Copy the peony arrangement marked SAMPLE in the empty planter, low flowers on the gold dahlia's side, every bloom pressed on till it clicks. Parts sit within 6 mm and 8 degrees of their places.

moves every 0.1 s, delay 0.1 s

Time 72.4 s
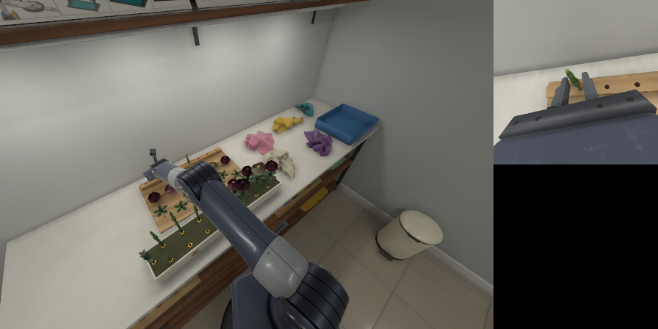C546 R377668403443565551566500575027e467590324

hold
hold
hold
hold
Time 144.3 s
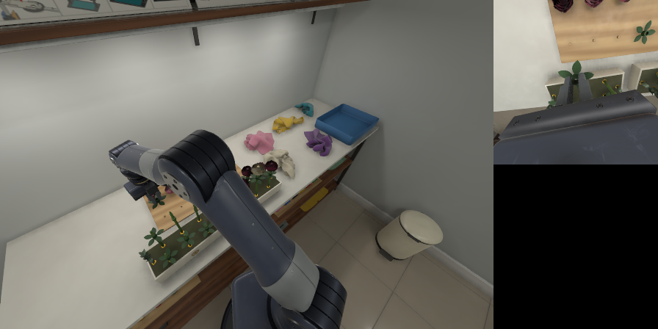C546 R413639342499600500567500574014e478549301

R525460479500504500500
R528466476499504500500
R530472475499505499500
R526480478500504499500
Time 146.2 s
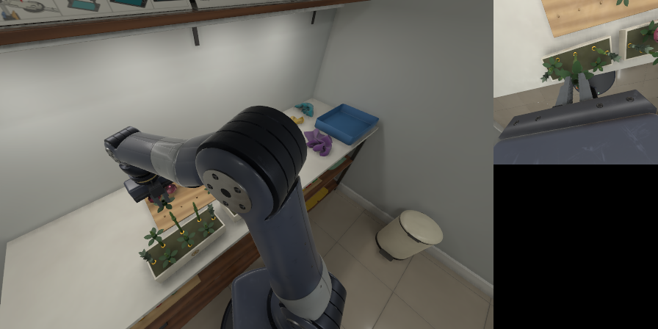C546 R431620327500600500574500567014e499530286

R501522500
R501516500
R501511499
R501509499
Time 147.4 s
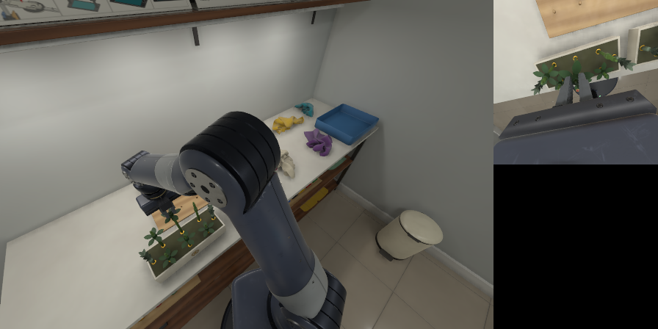C546 R431638327500600500575500567014e493534290

R501508500
R501502499500500500514
hold
hold
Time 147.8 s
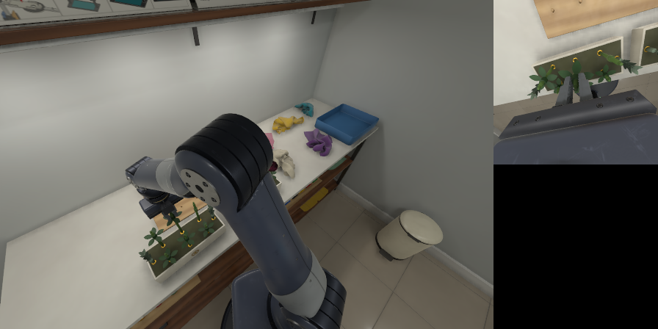C546 R431642327500600500575500567014e491535291

hold
R502497500
R501487500
R501477501
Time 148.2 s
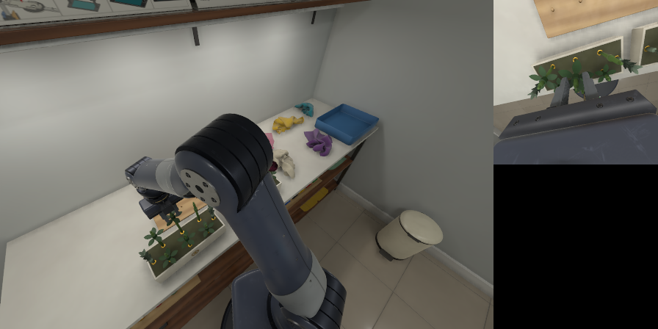C546 R431642327500600500575500567028e491535290

R502472503
R504474507500501500500
R507483521500502500500
R511495534500502500500
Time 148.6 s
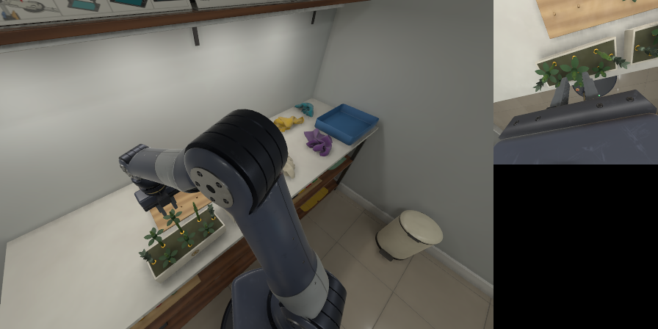C546 R431631329500600500575500566028e495533289

R514510540500502500500
R514521540500502500500
R513528538500502500500
R513531537
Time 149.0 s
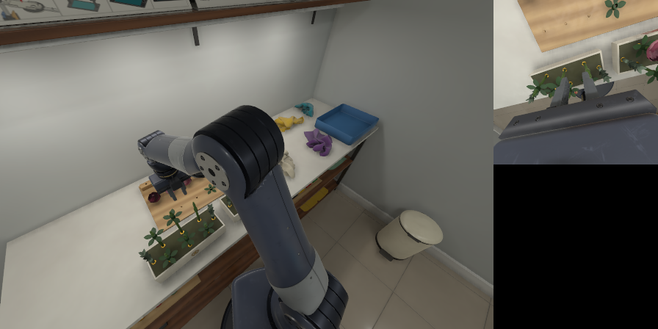C546 R436634345500600500577500564028e494536297

R513532535501501500500
R513533535
R512532535
R512532535
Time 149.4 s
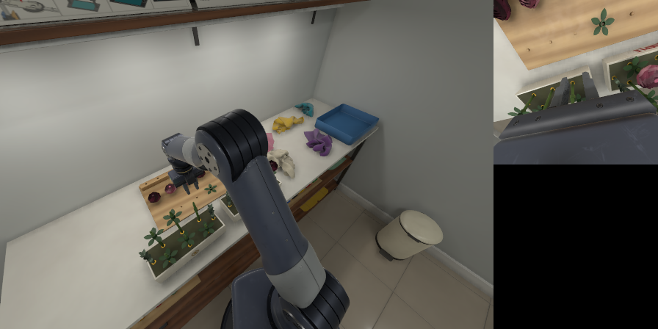C546 R441648361500600500578500563028e491544309

R512532534
R512533534
R511531533
R511530532
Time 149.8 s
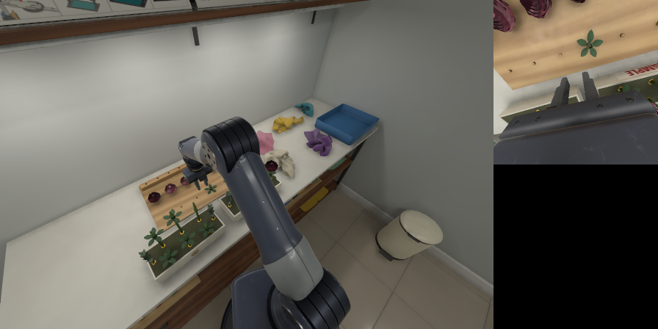C546 R446663376500600500578500563028e489556321

R510523526
R507516518
R504508509
hold
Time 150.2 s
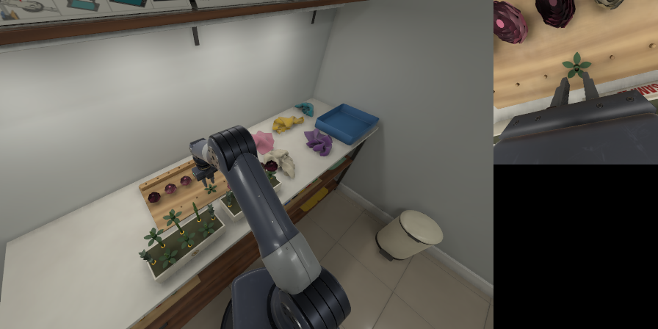C546 R450674388500600500578500563028e489566330

hold
hold
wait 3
R501498498
hold
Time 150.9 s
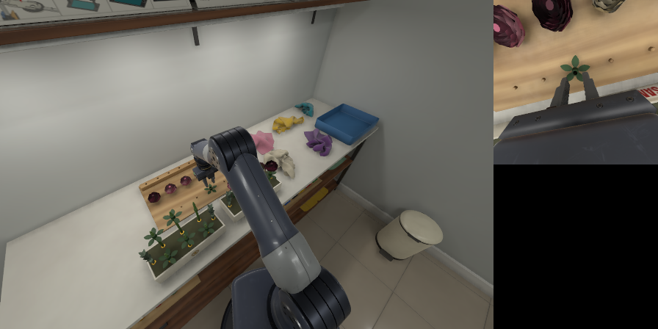C546 R450675389500600500578500563028e489567331

hold
hold
R501511500
R501521500
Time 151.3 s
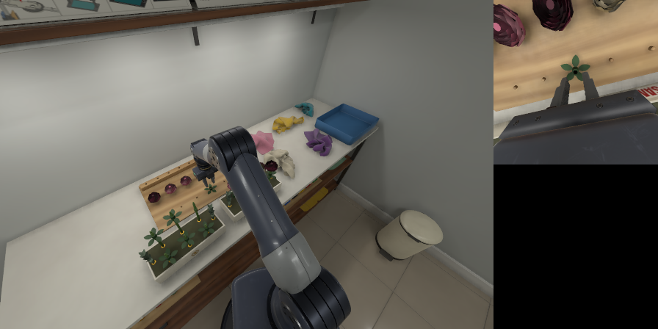C546 R450675389500600500578500563028e489567331

R501523499
R501517499
R501509499
hold
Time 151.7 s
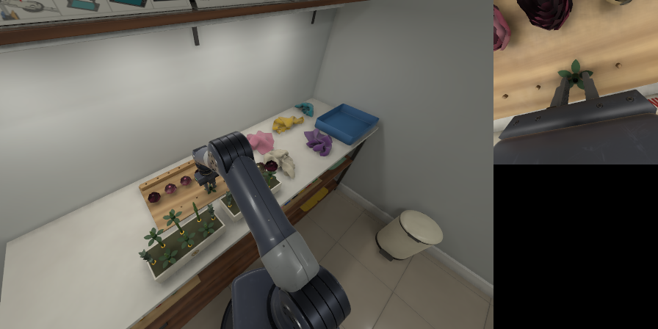C546 R450684389500600500578500563028e487572333

hold
R501499499500500500472
hold
hold
hold
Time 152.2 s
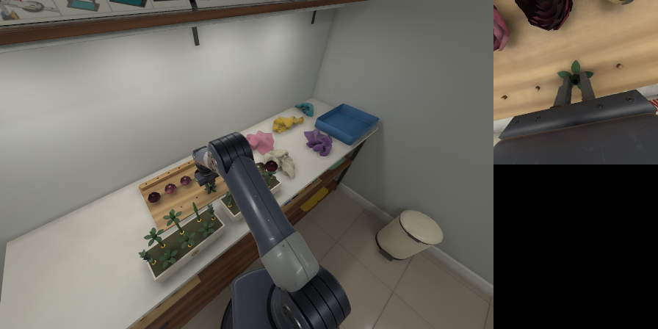C546 R450685389500600500578500563016e487573333

hold
hold
R501497499
R501488499
R501478498
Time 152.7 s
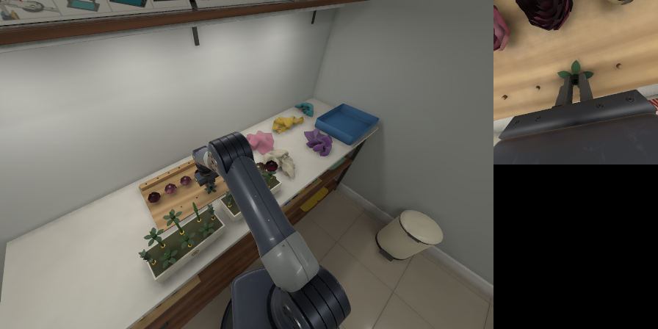C546 R450684389500600500578500563015e487573333

R500472492
R500470485
R499465476
R498459470
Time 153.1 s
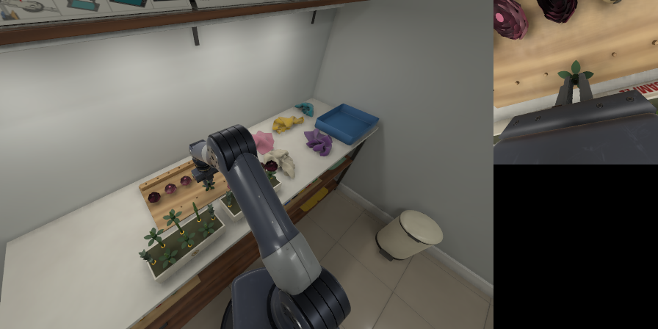C546 R450672384500600500578500563015e489564329

R498456467
R499457467
R498457466499499500500
R498456465
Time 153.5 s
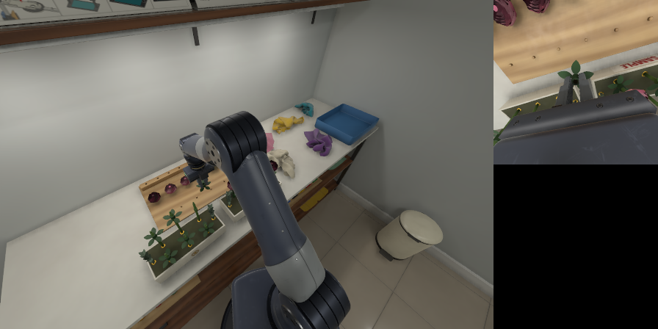C546 R448653370500600501578499563015e492549317

R498458464
R498461463500499500500
R497465459500498500500
R498471458499498500500
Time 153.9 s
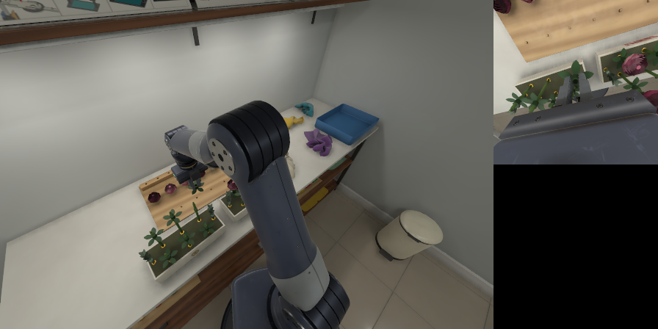C546 R447635354500600501577499564015e498537302

R498479465499498500500
R499486474499498500500
R500493485
hold
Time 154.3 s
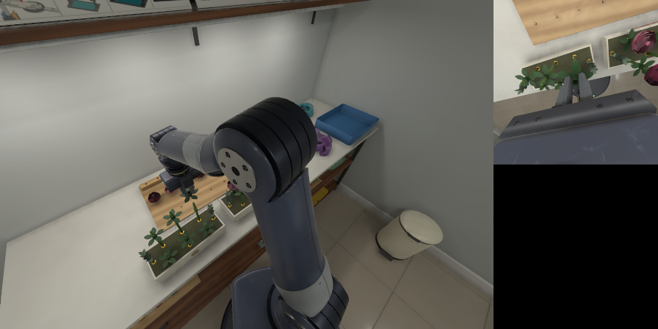C546 R446627341500600500575500566015e503530291

hold
hold
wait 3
R501500501
hold
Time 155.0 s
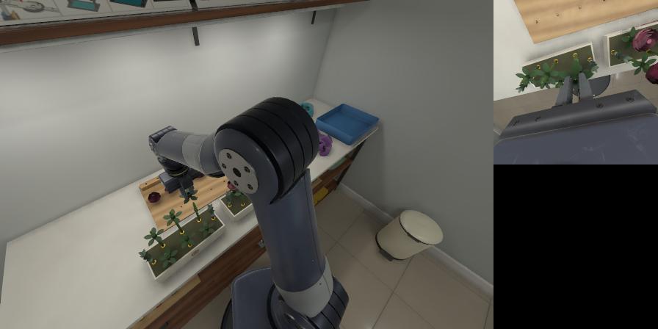C546 R446627340500600500575500566015e503530291

R501499500
hold
R501501500
R501513502
R502525504
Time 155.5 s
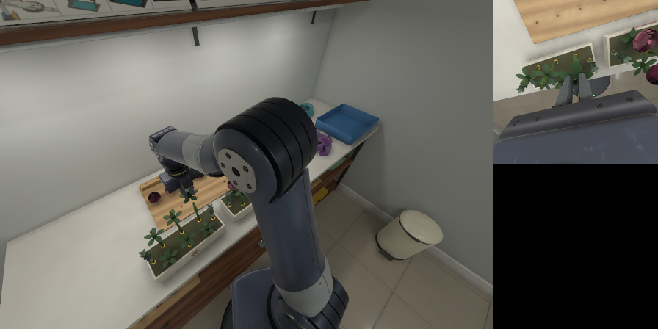C546 R445628341500600500575500566015e503530291

R502526503
R501522501
R501516500
R501512500
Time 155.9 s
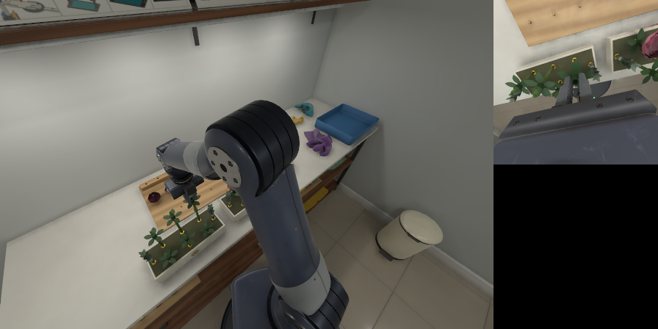C546 R446639342500600499575500566015e499533295

R501509499
R501508499
R501505499
hold
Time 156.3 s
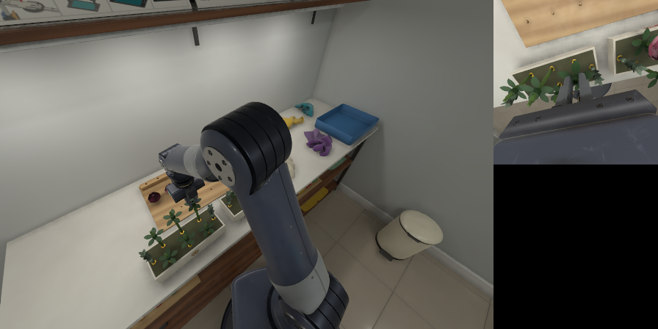C546 R446643342500600500575500566015e497534296

hold
hold
R501506498
R501513497
R501516496
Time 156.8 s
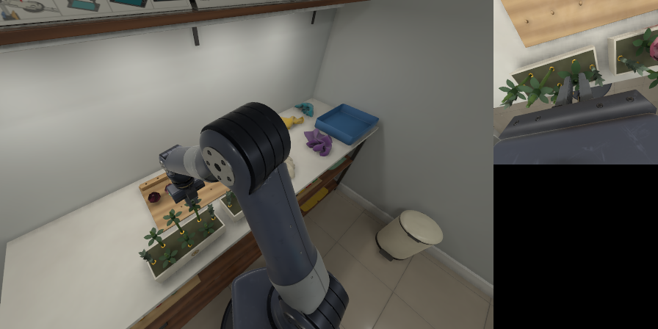C546 R446645342500600500575500566015e497535297

R502514496
R501508498
R501502499500500500513
hold
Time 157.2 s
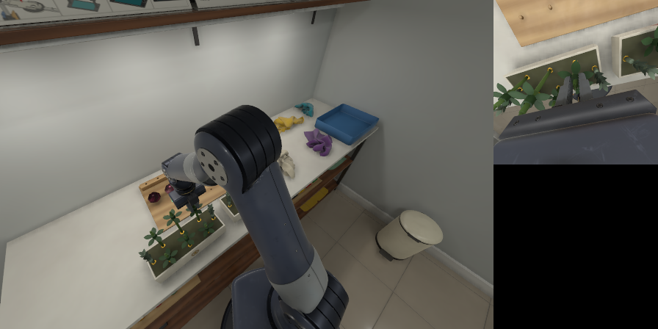C546 R446650340500600500575500566015e494537298

hold
R501499500
R501497500
R501487500
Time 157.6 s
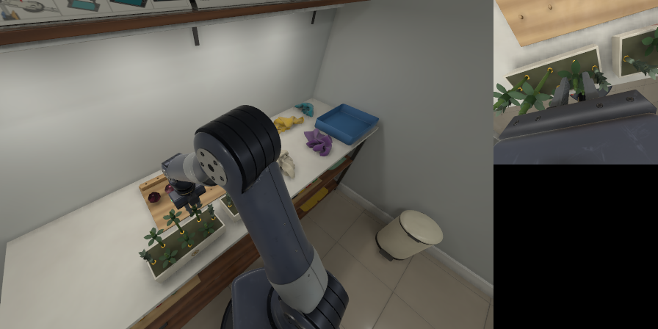C546 R446651340500600500575500566028e494537298

R501477500501500501540
R499472501501500501540
R496474505501499501540
R485482516502499502500
